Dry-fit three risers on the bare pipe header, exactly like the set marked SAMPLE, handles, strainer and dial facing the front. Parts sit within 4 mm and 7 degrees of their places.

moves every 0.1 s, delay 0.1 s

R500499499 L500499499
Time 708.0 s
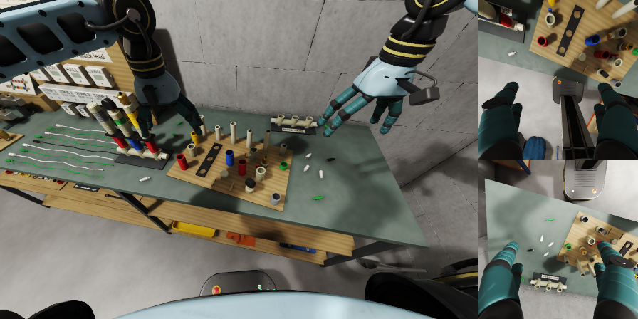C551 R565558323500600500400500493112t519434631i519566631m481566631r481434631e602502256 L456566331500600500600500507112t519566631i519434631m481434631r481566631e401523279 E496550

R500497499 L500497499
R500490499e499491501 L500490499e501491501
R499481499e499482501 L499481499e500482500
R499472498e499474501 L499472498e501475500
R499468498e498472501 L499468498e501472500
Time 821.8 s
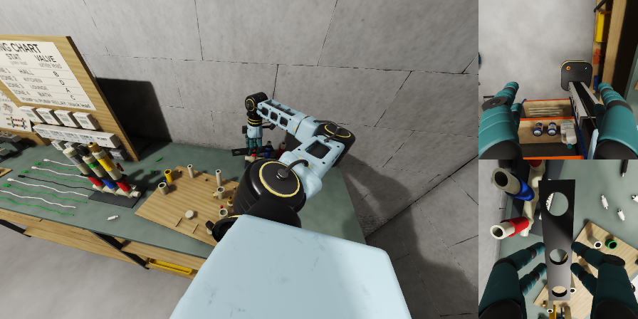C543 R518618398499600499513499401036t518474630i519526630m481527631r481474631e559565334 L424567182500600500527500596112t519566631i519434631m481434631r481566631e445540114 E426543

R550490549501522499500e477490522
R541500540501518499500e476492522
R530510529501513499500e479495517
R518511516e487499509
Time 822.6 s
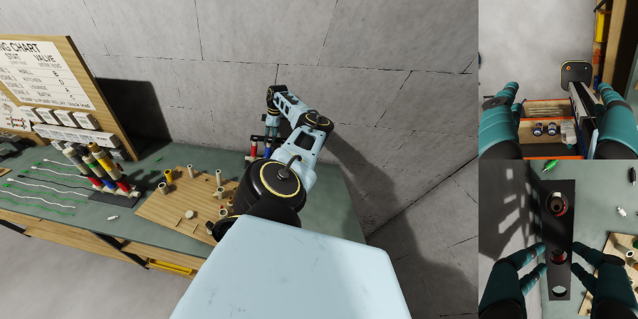C543 R539619418499600499482499402036t518474630i519526630m481527631r481474631e549562343 L424567182500600500527500596112t519566631i519434631m481434631r481566631e445540114 E426543

hold
hold
hold
hold
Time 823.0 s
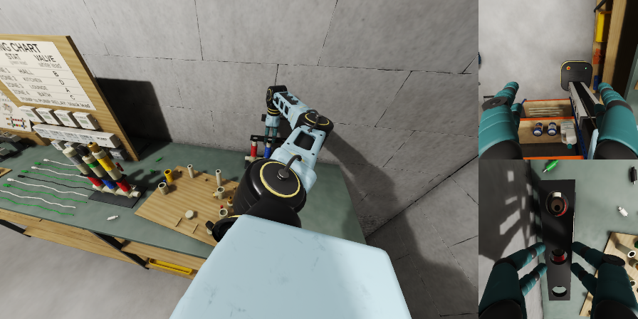C543 R539619418500600499481499402036t518474630i519526630m481527631r481474631e549562343 L424567182500600500527500596112t519566631i519434631m481434631r481566631e445540114 E426543

hold
R500498498
hold
R500499498
R500499498
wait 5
R501503500500501500500
R501506501501502500500
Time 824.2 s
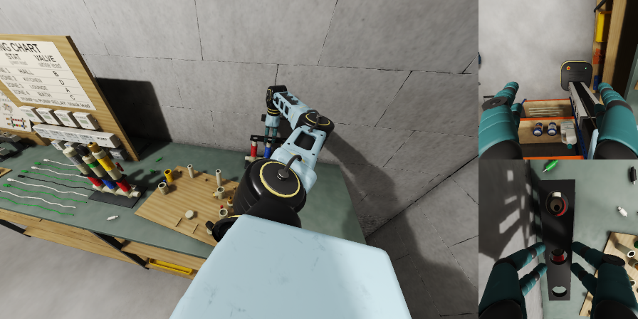C543 R539619418500600499481499402036t518474630i519526630m481527631r481474631e549562343 L424567182500600500527500596112t519566631i519434631m481434631r481566631e445540114 E426543

R501509501
R500509500
R500510499
R500510499500500500500
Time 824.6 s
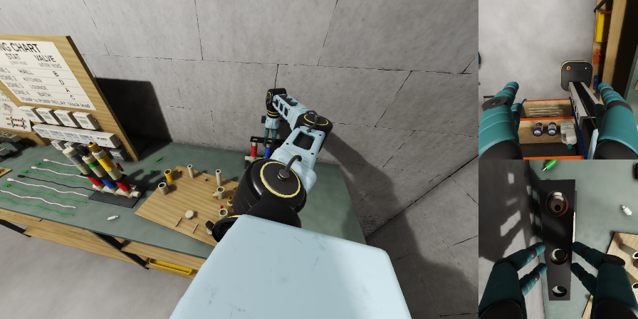C543 R539622419500600500479500402036t518474630i519526630m481527630r481474631e548563343 L424567182500600500527500596112t519566631i519434631m481434631r481566631e445540114 E426543

R500508499t500510498i500484496m500484496r500516496
Rt500507499i500491498m500490498r500509498
Rt500506499i500493498r500509498
Rt500502501i500498501m500493499r500505500
